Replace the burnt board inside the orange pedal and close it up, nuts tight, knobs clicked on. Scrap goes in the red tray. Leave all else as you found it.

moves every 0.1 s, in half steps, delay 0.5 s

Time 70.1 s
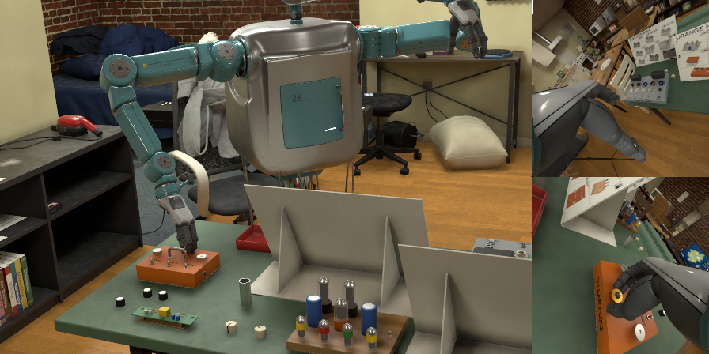C518 R434686687500600500546500411031t515524624i524569625m506569625e392580738 L626578740500600500459500591096t515512623i521394624m504394625e646574811

R500506500500494500500i500499500m500501500
R500506500502492501500t500506500
R500506500500488500500t500503499i500496499m500497499
R500506500500482500500t500507498i499494498m500495498
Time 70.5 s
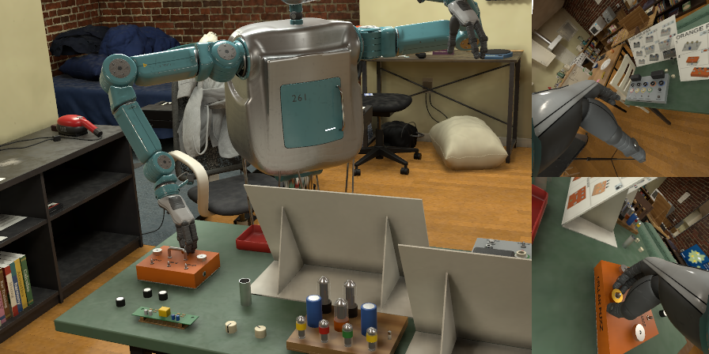C518 R434686687500600500547500412027t515525625i524566626m506567626e392580738 L626578740500600500459500591096t515512623i521394624m504394625e646574811

R500506500500478500500t501511497i499492498m500493498
R500506500500476500500i499492498
R499506502500476500500t500510497
R499506502502476501500
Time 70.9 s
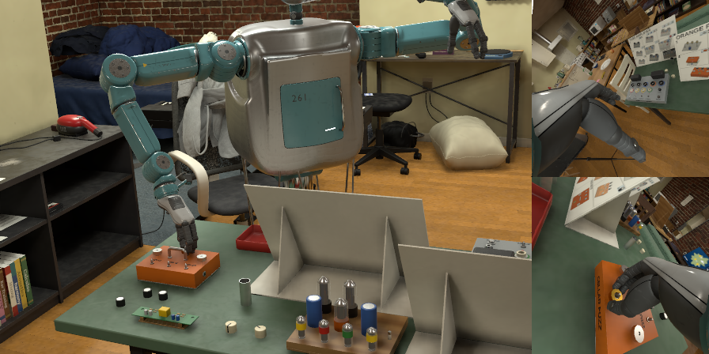C518 R433686687500600500551500414023t515528625i524565626m506568626e392580738 L626578740500600500459500591096t515512623i521394624m504394625e646574811

R499506502502476501500t498509497
R498506504500476500500
R498506504500476500500
R498506504502460501500
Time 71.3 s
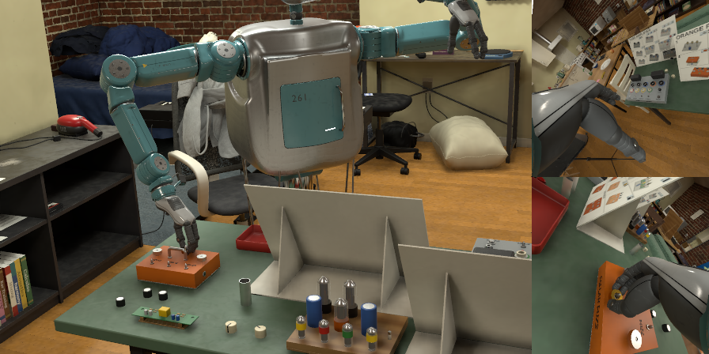C518 R434686687500600500565500424018t517530624i524563625m506565625e392581738 L626578740500600500459500591096t515512623i521394624m504394625e646574811

R496506503501428503500
R497506501499404502500
R497506501500398500500
R497506501502396501500
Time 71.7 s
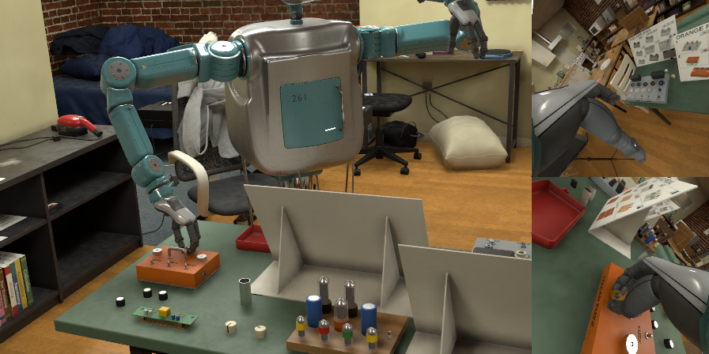C518 R434686687501600500576499435018t516530624i524562625m506564625e391582739 L626578740500600500459500591096t515512623i521394624m504394625e646574811

R500506500502396501500
R500506500501396503500
R500506500499398502500
R500506500500398500500
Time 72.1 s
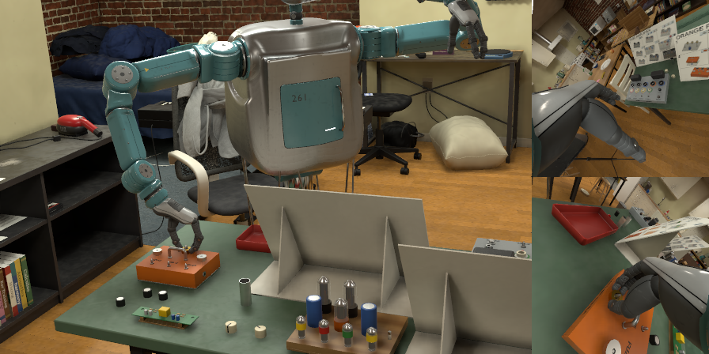C518 R433686687501600500600499491018t516530624i524562625m506564625e396586731 L626578740500600500459500591096t515512623i521394624m504394625e646574811

R500506500502396501500
R500506500502396501500e551506457
R500506500500396500500i499496499
R500506500500418500500
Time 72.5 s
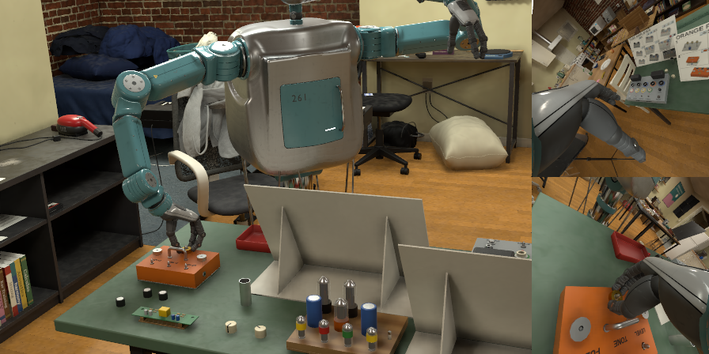C518 R433686687500600500579500561019t516529624i524561625m506564625e405590719 L626578740500600500459500591096t515512623i521394624m504394625e646574811

R502506501502460501500
R502506501502488501500
hold
hold
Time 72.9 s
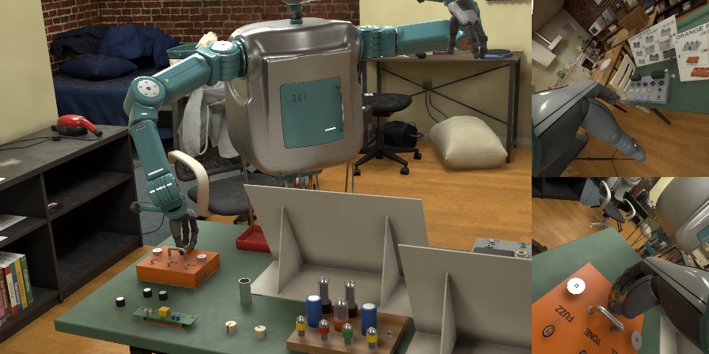C518 R433686686500600500517500599019t516529624i524561625m506563625e414592710 L626578740500600500459500591096t515512623i521394624m504394625e646574812

R502504501500500500500t499505499i500498500m500499500
R502502501500502500500t500501500i500499500m500499500
R502498501501506498500t500499500i500501500m500501500
R500490500501512498500t500498500i500502500m500502500
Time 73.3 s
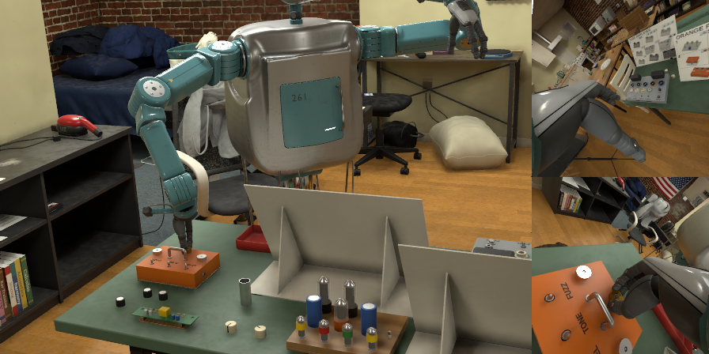C518 R433686686500600500499500600019t516529624i524562625m506563625e416592709 L626578740500600500459500591096t515512623i521394624m504394625e646574812

R500484500500522500500t500498500i500502500m500503500
R499484502500538500500t500498500i500503500m500503500
R498490504500564500500i500505500m500503500
R499498502500588500500t499498500i500505500m500503500e465490531
R499500502498600499500
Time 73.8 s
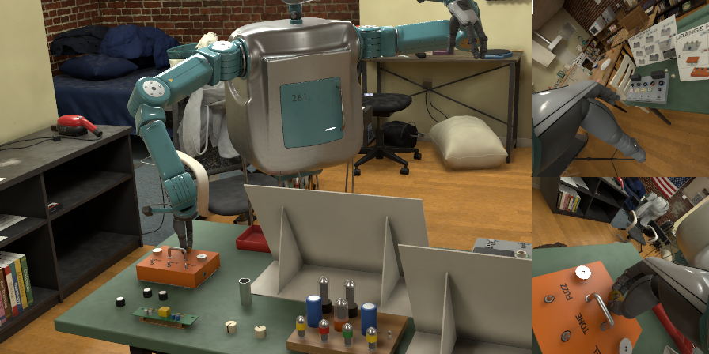C518 R433686686500600500503500600022t516527624i524563626m507564625e415592709 L626578740500600500459500591096t515512623i521394624m504394625e646574812

R500500500498602499500
R499498502501602498500
R499500502501602498500
R499500502498602499500
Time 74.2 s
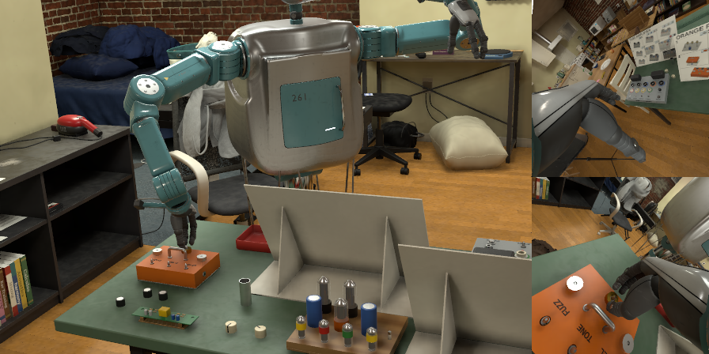C518 R433683687499600500539500592027t516525624i524567625m507568625e410590714 L626578740500600500459500591096t515512623i521394624m504394625e646574812

R500500500498600499500
R500498500498600499500
R501500503498596499500
R501498503498566499500
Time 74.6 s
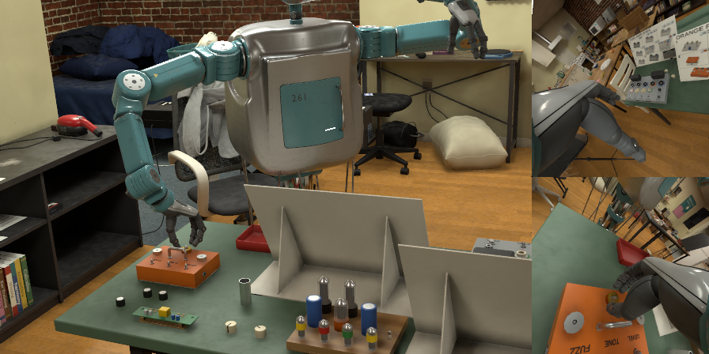C518 R433683687499600501592500540030t515524624i524569626m507570625e399587725 L626578740500600500459500591096t515512623i521394624m504394625e646574812

R502498501498530499500
R502500501500512500500
R502500501500510500500
R500500500500510500500
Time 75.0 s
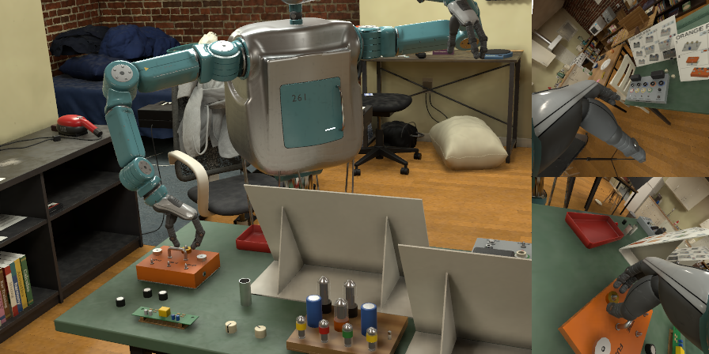C518 R433683687499600500594501467030t515524624i524569626m507570625e392582737 L626578740500600500459500591096t515512623i521394624m504394625e646574812

R500500500500510500500
R500500500500510500500
R500500500500512500500
R500500500500512500500
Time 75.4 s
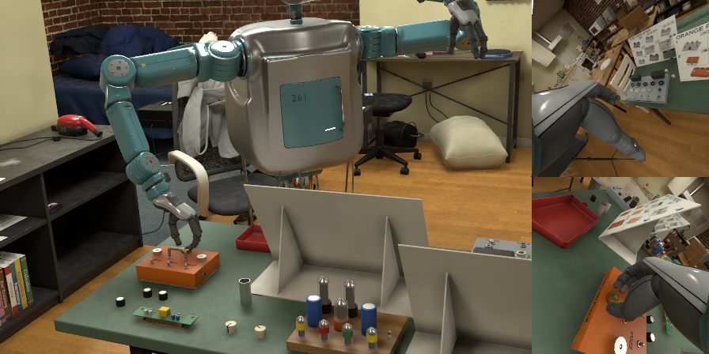C518 R433683687500600500584500445030t515524624i524569626m507570625e391581739 L626578740500600500459500591096t515512623i521394624m504394625e646574812

R500500500500510500500
R500500500500510500500
R502500501500510500500
R500500500500510500500
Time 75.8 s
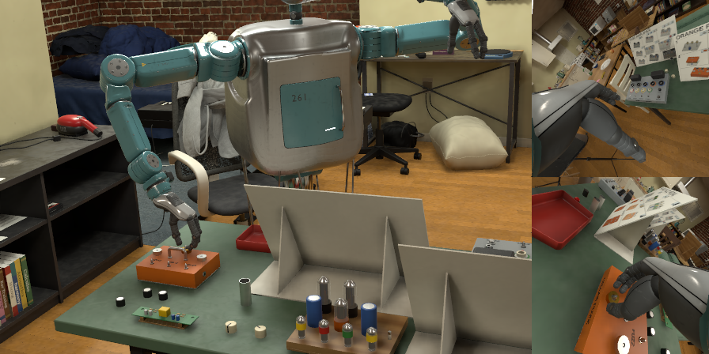C518 R433683687500600500579500439030t515524624i524569626m507570625e391580740 L626578740500600500459500591096t515512623i521394624m504394625e646574812

R498500499500512500500
R500500500500512500500
R500500500500510500500
R498498499500510500500
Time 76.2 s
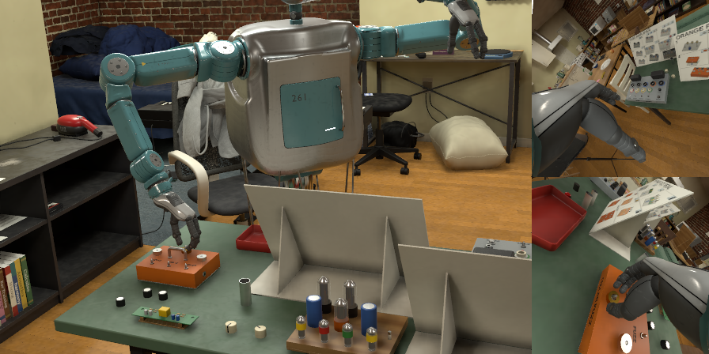C518 R433683687500600500574500432030t515524624i524569626m507570625e391579740 L626578740500600500459500591096t515512623i521394624m504394625e646574812

R500500500500512500500
R504504500500514500500
R504510500500520500500e514488471 Le501500498
R502512501500524500500
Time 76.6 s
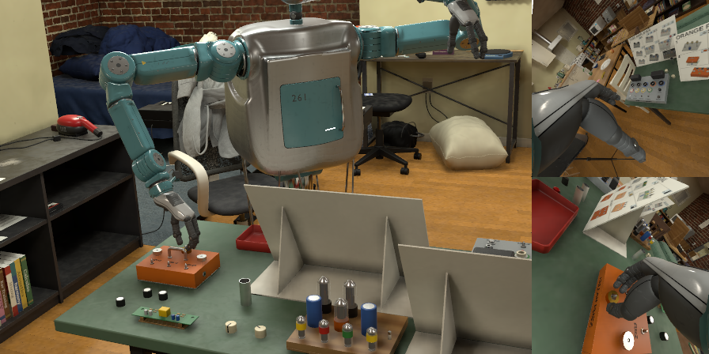C518 R433683687500600500568500426030t515524624i524569626m507570625e391578739 L626578740500600500459500591096t515512623i521394624m504394625e646574812

R502516501500524500500
R502516501500518500500
R500512500500512500500
hold
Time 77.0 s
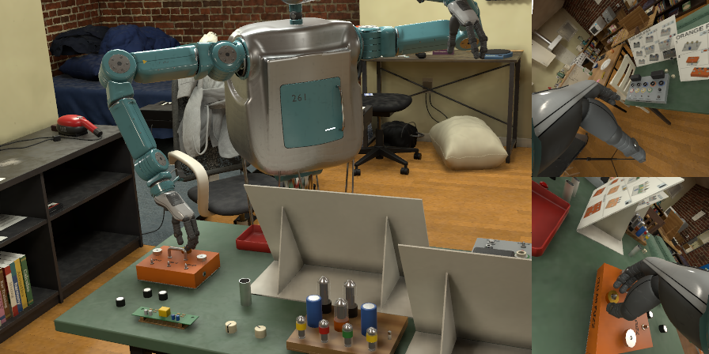C518 R433683687500600500562500421030t515524624i524569626m507570625e392577737 L626578740500600500459500591096t515512623i521394624m504394625e646574812

Ri500501500
hold
hold
hold
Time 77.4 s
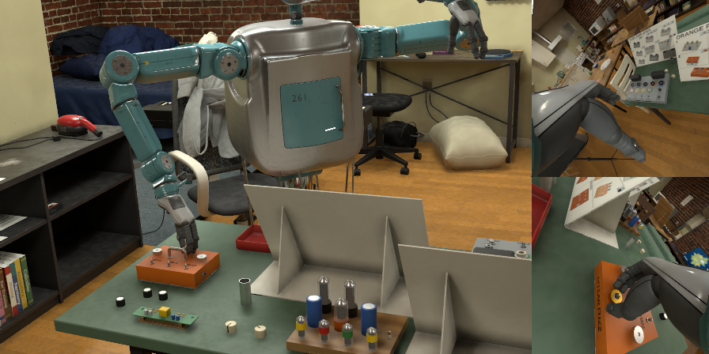C518 R434686687500600500548500412030t515524624i524569625m507570625e394577734 L626578740500600500459500591096t515512623i521394624m504394625e646574811

Ri500502500
Rt501499501e496508507 Le502500501
hold
Re495510509 Le500498500
Ri500499500
hold
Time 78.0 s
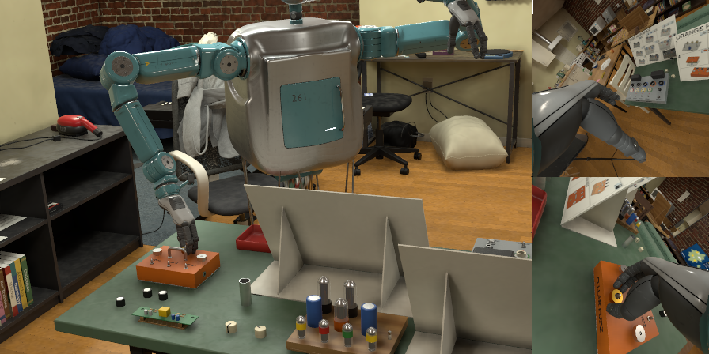C518 R434686687500600500546500411030t515524624i524569625m507570625e394577734 L626578740500600500459500591096t515512623i521394624m504394625e646574811

Rt500499500e495510509 Le499500502
hold
Rt499497500
hold
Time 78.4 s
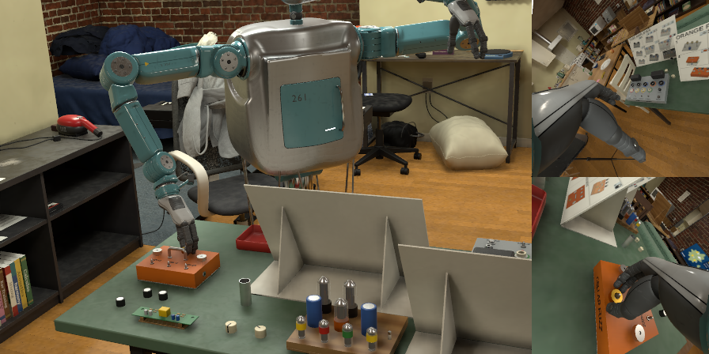C518 R434686687500600500546500411031t516524625i524571625m507570625e393578735 L626578740500600500459500591096t515512623i521394624m504394625e646574812

hold
R499506502500498500500t499501500i500498500m500498500
R499506502500496500500t500504500i500496500m500496500
R499506502500496500500m500496500
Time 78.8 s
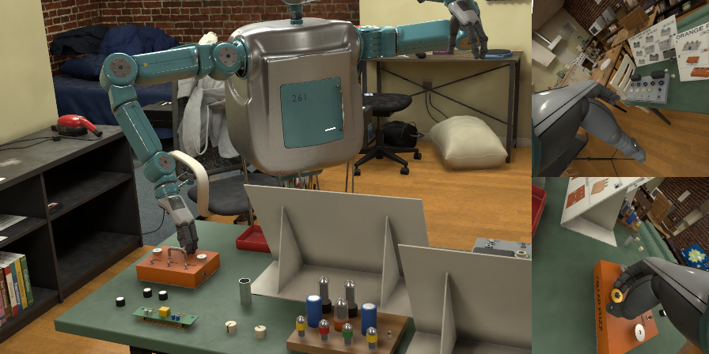C518 R434686687500600500546500411030t516524624i524570625m507570625e392579737 L626578740500600500459500591096t515512623i521394624m504394625e646574812

R500506500500496500500i500496500m500495500
R500506500500494500500t499504500i500496500m500501500
R500506500500492500500t499504500i500495500m500501500
R499506502500480500500t499505500i499500500
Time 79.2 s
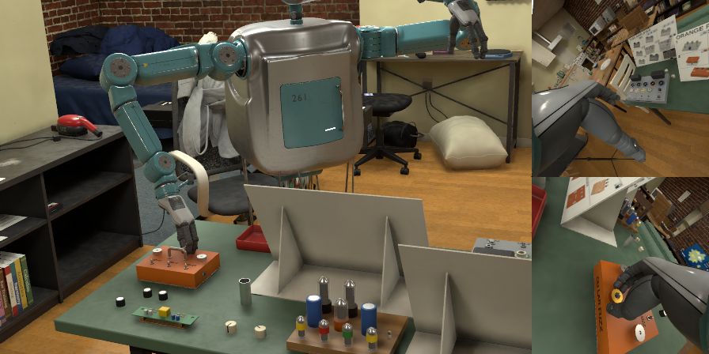C518 R434686687500600500547500412029t516525624i524569625m507569625e392579737 L626578740500600500459500591096t515512623i521394624m504394625e646574812

R500506500500470500500t499505500i500501500
R500506500500464500500t499504499i499497499m500497499
R500506500500462500500t499507498i499494499m500495499e496516507 Le499502497
R498506499500462500500t499511496i499492498m500493498
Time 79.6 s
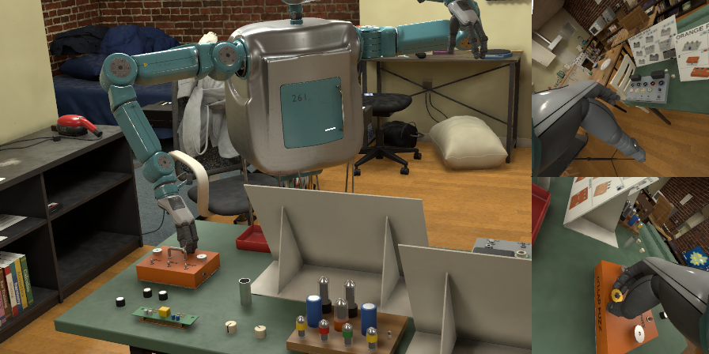C518 R434686687500600500550500413024t516527624i524565625m507567625e392579737 L626578740500600500459500591096t515512623i521394624m504394625e646574812

R500506500498448499500t499509497
R499506502498424499500t499510497
R498506499500406500500
R498506499502398501500e526528453
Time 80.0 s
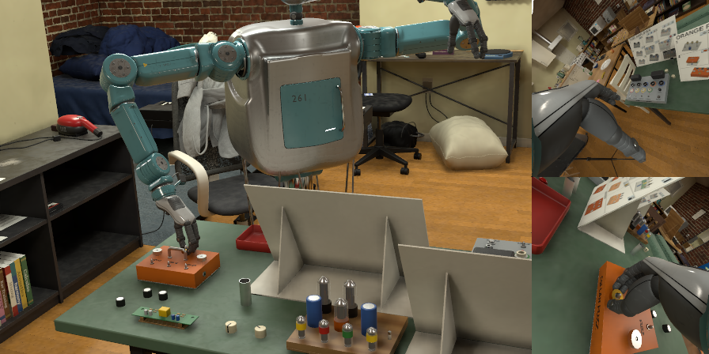C518 R434686687500600500565500424021t517530625i524565625m507568625e392580738 L626578740500600500459500591096t515512623i521394624m504394625e646575811

R498506499501398503500e539522437
R498506499499396502500
R500506500500396500500
R500506500502398501500e555520437
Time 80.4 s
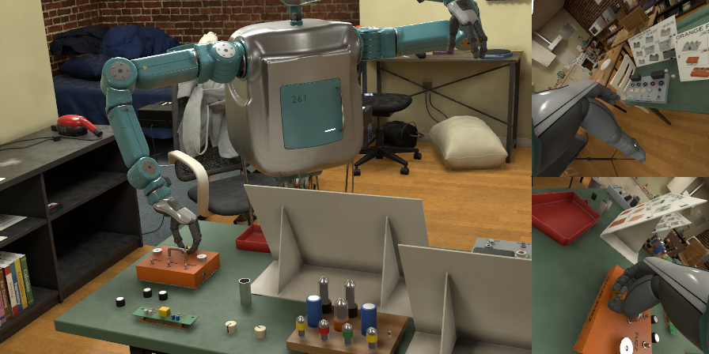C518 R434686687501600500593499462018t517531624i524562625m507565625e394584734 L626578740500600500459500591096t515512623i521394624m504394625e646574811

R500506500502398501500
R500506500502396501500
R502506501500396500500
R502506501500396500500
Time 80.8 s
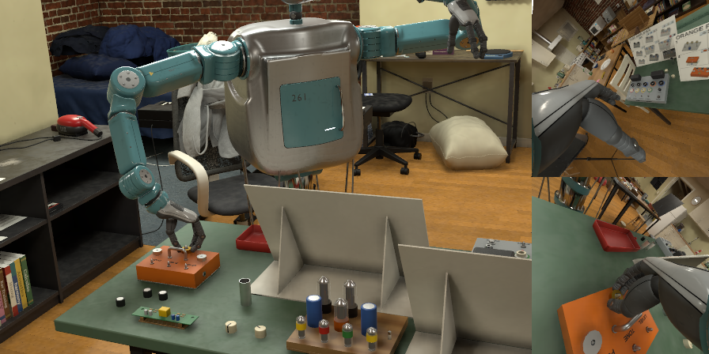C518 R433686687500600499594500535018t518531624i524562625m507564625e402589722 L626578740500600500459500591096t515512623i521394624m504394625e646574812

R502506501501416503500
R502506501501454503500t496510497i500496499m500498499
hold
hold
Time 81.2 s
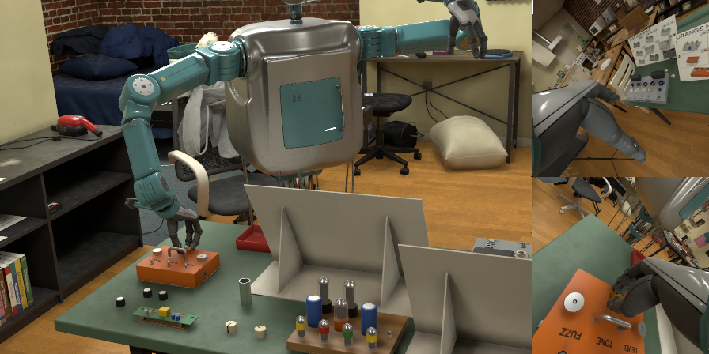C518 R433686686501600500545500589018t518530624i524562625m507564624e412592712 L626578740500600500459500591096t515512623i521394624m504394625e646574812

R502504501t497508498i499497499
R502502501500502500500t499503500i500499500m500499500
R501496503500508500500t500499500i500501500m500501500
R501490503500514500500t500499500i500501500m500501500
